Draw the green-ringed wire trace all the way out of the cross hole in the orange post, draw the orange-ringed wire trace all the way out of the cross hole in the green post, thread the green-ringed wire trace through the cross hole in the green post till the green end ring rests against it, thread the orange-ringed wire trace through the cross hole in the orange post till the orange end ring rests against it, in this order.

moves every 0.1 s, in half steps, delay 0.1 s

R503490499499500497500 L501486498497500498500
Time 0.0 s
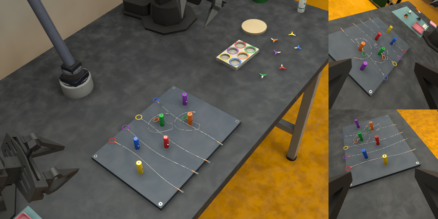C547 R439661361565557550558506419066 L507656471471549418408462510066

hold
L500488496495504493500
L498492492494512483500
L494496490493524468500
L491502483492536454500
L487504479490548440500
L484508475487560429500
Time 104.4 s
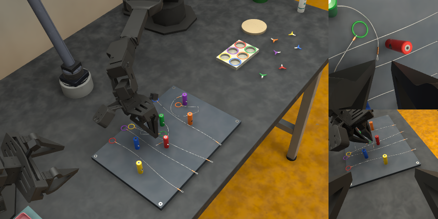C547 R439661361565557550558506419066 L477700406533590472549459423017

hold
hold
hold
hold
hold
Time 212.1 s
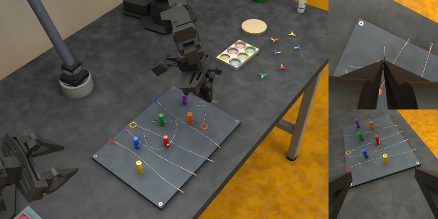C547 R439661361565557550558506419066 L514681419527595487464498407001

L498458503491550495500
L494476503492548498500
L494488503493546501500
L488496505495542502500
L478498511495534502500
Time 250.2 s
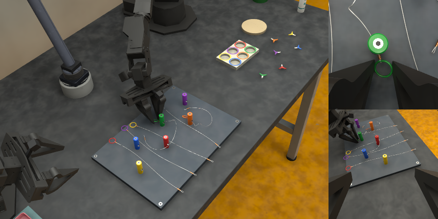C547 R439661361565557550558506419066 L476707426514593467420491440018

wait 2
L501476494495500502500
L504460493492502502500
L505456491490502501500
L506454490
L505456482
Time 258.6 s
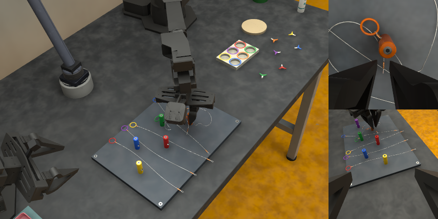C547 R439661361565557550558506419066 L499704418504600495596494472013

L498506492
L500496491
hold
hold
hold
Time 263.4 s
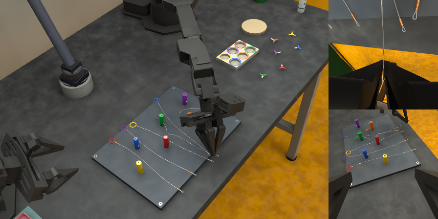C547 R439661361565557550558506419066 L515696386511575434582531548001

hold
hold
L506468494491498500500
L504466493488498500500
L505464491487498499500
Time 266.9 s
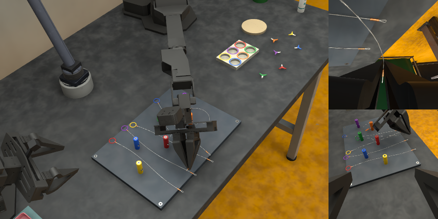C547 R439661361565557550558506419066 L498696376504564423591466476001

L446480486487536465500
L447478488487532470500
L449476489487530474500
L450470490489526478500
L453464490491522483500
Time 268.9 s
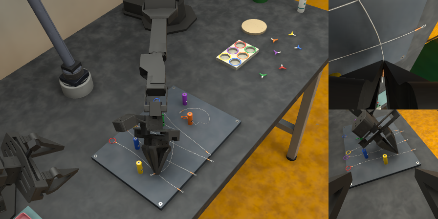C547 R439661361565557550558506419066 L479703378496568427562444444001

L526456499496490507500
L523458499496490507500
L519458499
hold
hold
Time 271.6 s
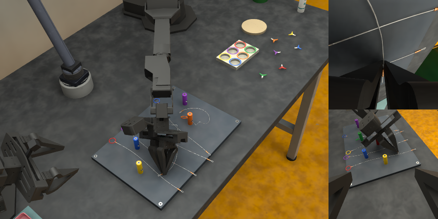C547 R439661361565557550558506419066 L483706380497571430567449446001

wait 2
L504438489
L502432488487498502500
L498426487
L496422486486498501500
L495418488
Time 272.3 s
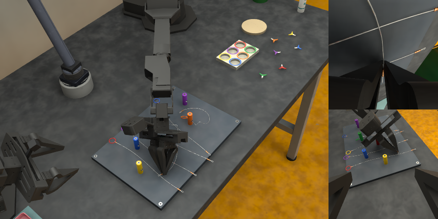C547 R439661361565557550558506419066 L483706380498571430567449446001

hold
L492420489486500501516
hold
hold
hold
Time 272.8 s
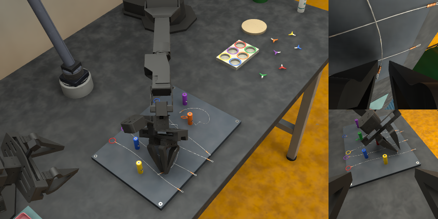C547 R439661361565557550558506419066 L483704380498570429567448447016

hold
hold
hold
hold
hold
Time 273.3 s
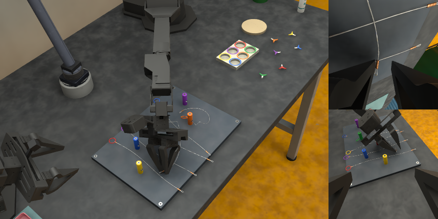C547 R439661361565557550558506419066 L483704380498570429567448447017

hold
hold
hold
hold
hold
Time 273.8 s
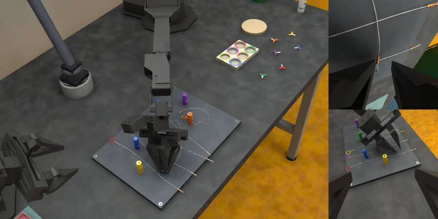C547 R439661361565557550558506419066 L483704380498570429567448447017

L499412486486502501500
L505390480482502499500
L510370478
L519358479485502498500
L523382488491506495500
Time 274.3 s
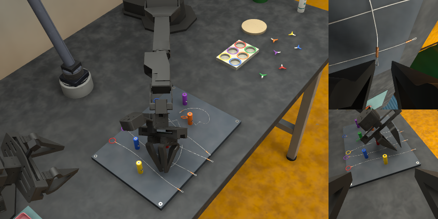C547 R439661361565557550558506419066 L483700379497570428566447447017

L526412494499510490500
L525436500502514485500
L523446504504518481500
L521450507504522477500
L521436507502522476503
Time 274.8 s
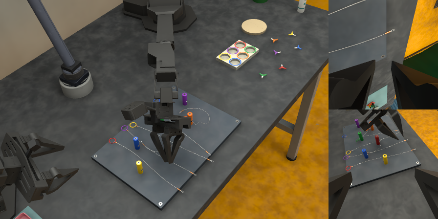C547 R439661361565557550558506419066 L487692380497574433554444437017

L525430509499522474500
L528436511499522474500
L532448513501522473500
L531452518505522475500
L530452519505522475500
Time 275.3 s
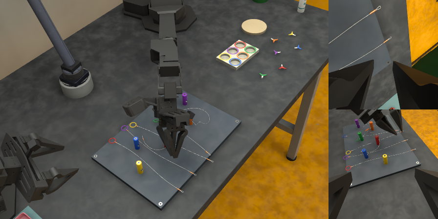C547 R439661361565557550558506419066 L490691383499579438534442426020

L528450516502522476500
L524446514500524475500
L524440514500524475500
L525426509496524475500
L527414506494522474503
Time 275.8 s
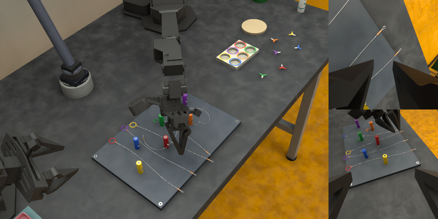C547 R439661361565557550558506419066 L494694387503584446511446417020

L527410506494522474500
L526416508497522473500
L521422507499524474500
L519432506500524472500
L518446508503524470500
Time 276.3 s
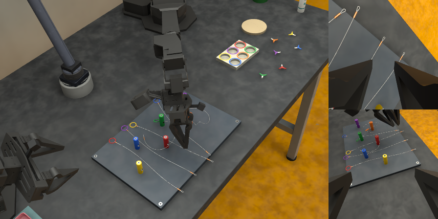C547 R439661361565557550558506419066 L497690390508586450487451414023

L516464509506526469500
L513472514509526468500
L511480518511528467500
L511480518511530467500
L512474516509532468500
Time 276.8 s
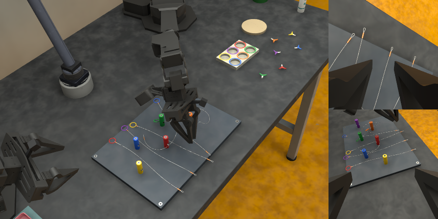C547 R439661361565557550558506419066 L501691394518588456463465414023

L515466513507532467500
L517460510504534468500
L516460509503534467500
L516460509501536466500
L514462508500534468500
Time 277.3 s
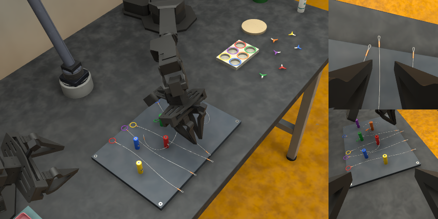C547 R439661361565557550558506419066 L505696398528588462439486422023

L513460505498532471500
L512458502495524476500
L507454499494518483500
L504450497
hold
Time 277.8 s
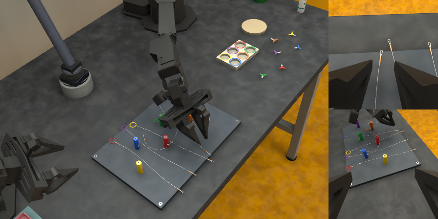C547 R439661361565557550558506419066 L508699400535585461425500434023

L497444494490504497500
hold
L497446489489504499497
L502462485492504502500
L509482480495504504493
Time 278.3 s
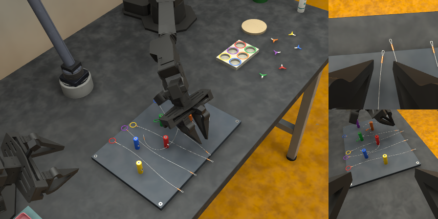C547 R439661361565557550558506419066 L508699400535585460424501435020

L515496477498504508500
L523516479501504510500
L524514481
L520504481497502505500
L513496482
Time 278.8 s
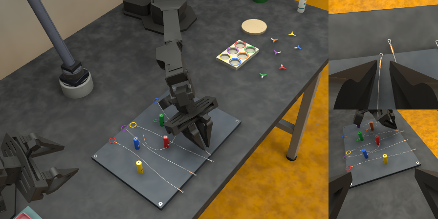C547 R439661361565557550558506419066 L511704398530588462422499437013

L506490485
L504484489496500500500
hold
hold
L504472489494500499487
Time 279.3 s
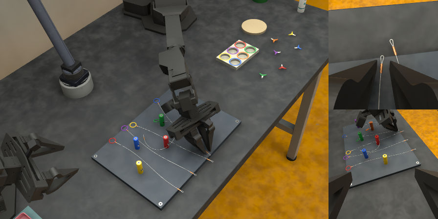C547 R439661361565557550558506419066 L511707397529588463422499437013

hold
hold
hold
hold
hold
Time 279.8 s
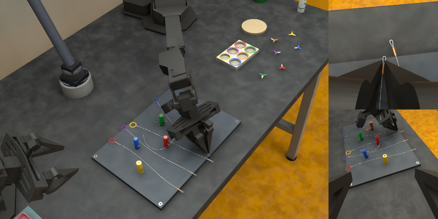C547 R439661361565557550558506419066 L511707397529588463422499437002

L509456492491498500500
L516442495489494499500
L524438502489490499500
L531438510491488500500
L537438516491486500500
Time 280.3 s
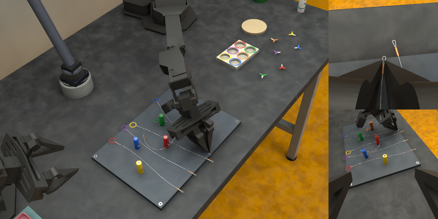C547 R439661361565557550558506419066 L512707398530588464424499436002

L539440517489484499500
L537442516489482499500
L535446515489484499500
L528446511489486499500
L524446507489490499500
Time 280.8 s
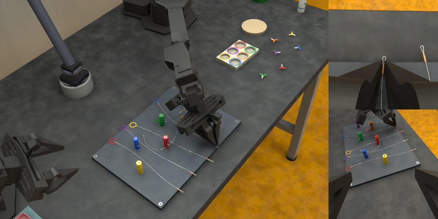C547 R439661361565557550558506419066 L518707403533589467430500428002

hold
L510446494489496499514
hold
hold
hold
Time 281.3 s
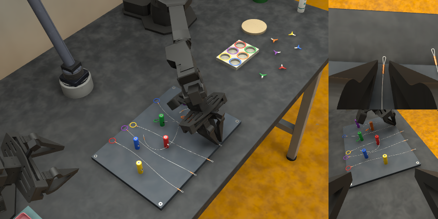C547 R439661361565557550558506419066 L519707404534588468433499426016

L508442491
L506426485487500499500
L505406482484500500500
L505390480
L505380480
L505386482
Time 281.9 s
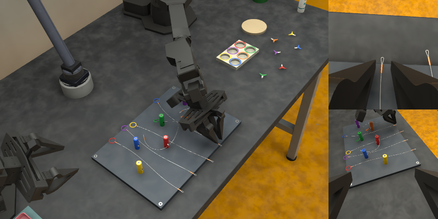C547 R439661361565557550558506419066 L519703404534588468433498426016

L505398487
hold
L504422489
hold
hold
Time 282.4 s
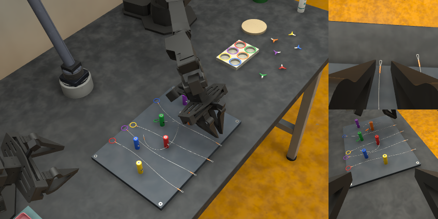C547 R439661361565557550558506419066 L519698404534588467433498426016

L501452489490496501500
L498472492494490503500
L494476494494480506500
L491482500497472510500
L489476503495466513500
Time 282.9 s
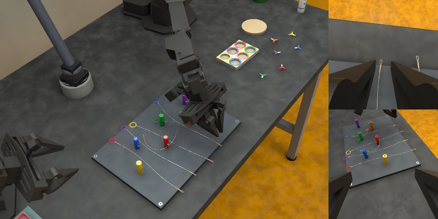C547 R439661361565557550558506419066 L519698404534589470438497421016

L488466505494460515500
L491464508493456517500
L492464509493454517503
L494464510492454518500
L496460511490454517500
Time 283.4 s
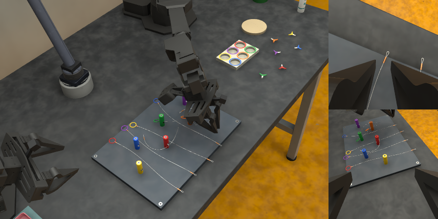C547 R439661361565557550558506419066 L518697407531593479464491407016

L500440509486454517500
L502424508482452515500
L502432513483452513500
L499452518486452513500
L499458518488454514500
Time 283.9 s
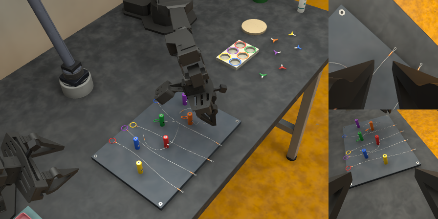C547 R439661361565557550558506419066 L516693410527595485497485401019

L497458517488454514500
L500466512488454514500
L501474510490454513500
L501476510493454512500
L502476513497454514500
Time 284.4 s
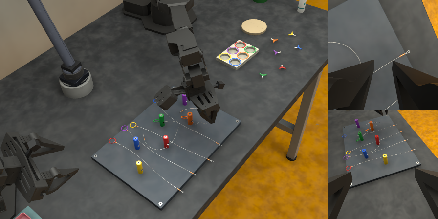C547 R439661361565557550558506419066 L515695414522597490530484406019

L500482512497452514500
L500482512498452515500
L499472513496452516500
L497464517494454515500
L499462513492456514500
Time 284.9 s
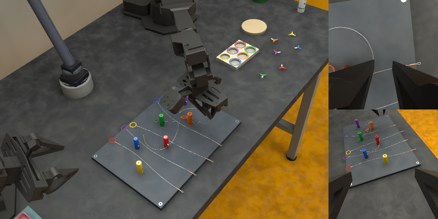C547 R439661361565557550558506419066 L513696417514599498560490421019

L500458512490462513500
L502452505488470509500
L503454502490478506500
hold
L502454497490494501500
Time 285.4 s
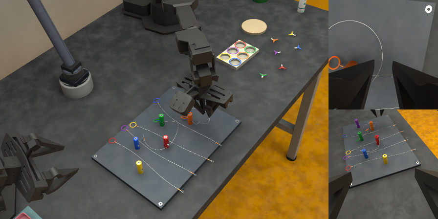C547 R439661361565557550558506419066 L513697420507600501577495436019

hold
hold
L506458494487492502500
L507468495485486506496
L511482497483482509500
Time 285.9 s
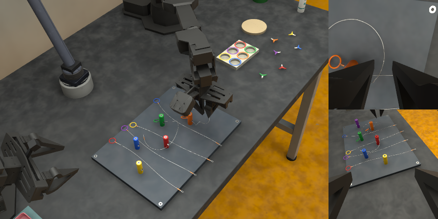C547 R439661361565557550558506419066 L512698420506600500578496438019

L514496499485480510500
L513516501491484508500
L511530501494490506500
L507522499496494503500
L505512496
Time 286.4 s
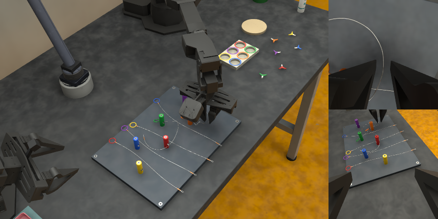C547 R439661361565557550558506419066 L514706421500600498584499445015

L503500495497498501500
hold
hold
L503490495497498501485
hold
hold
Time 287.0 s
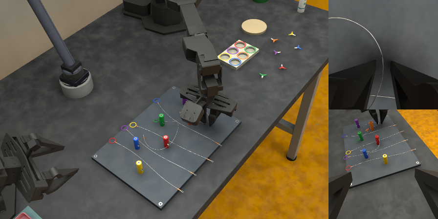C547 R439661361565557550558506419066 L514708421500600498584499446015

hold
hold
hold
hold
hold
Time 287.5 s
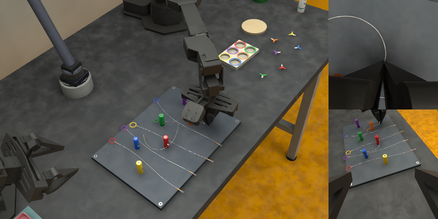C547 R439661361565557550558506419066 L514708421500600498584499446000

hold
hold
hold
hold
hold
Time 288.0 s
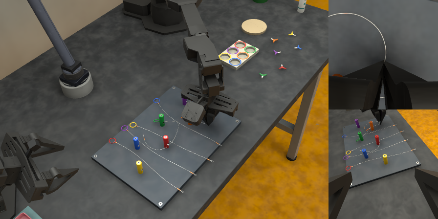C547 R439661361565557550558506419066 L514708421500600498584499446000

hold
hold
hold
hold
hold
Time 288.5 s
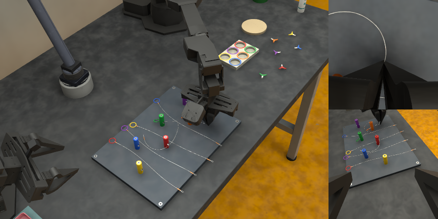C547 R439661361565557550558506419066 L514708421500600498584499446000

hold
hold
hold
hold
hold
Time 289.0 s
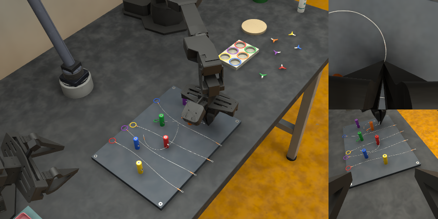C547 R439661361565557550558506419066 L514708421500600498584499446000

hold
hold
hold
hold
hold
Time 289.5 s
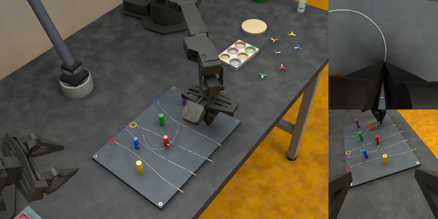C547 R439661361565557550558506419066 L514708421500600498584499446000

hold
hold
hold
hold
hold
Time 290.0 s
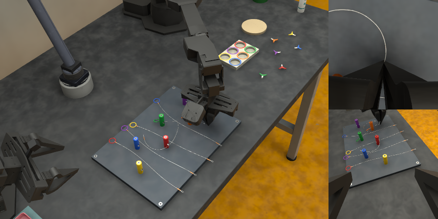C547 R439661361565557550558506419066 L514708421500600498584499446000

hold
hold
hold
hold
hold
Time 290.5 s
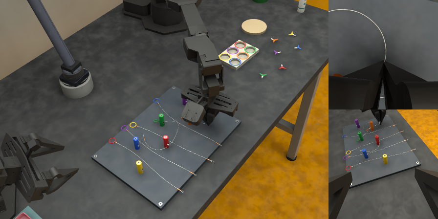C547 R439661361565557550558506419066 L514708421500600498584499446000

hold
hold
hold
hold
hold
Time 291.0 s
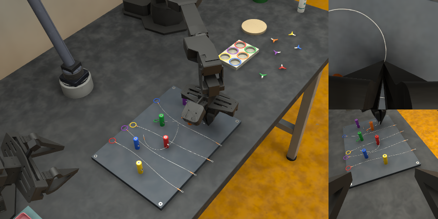C547 R439661361565557550558506419066 L514708421500600498584499446000

hold
hold
hold
hold
L502480488494508499500
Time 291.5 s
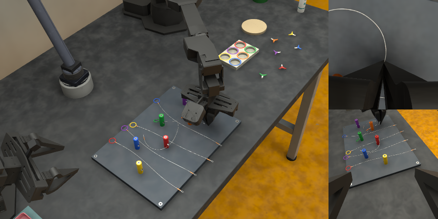C547 R439661361565557550558506419066 L514708421500600498584499446000

L509474480492514498500
L515470477490526497500
L521470475489534496500
L523470479489542496500
L523474479490544494500
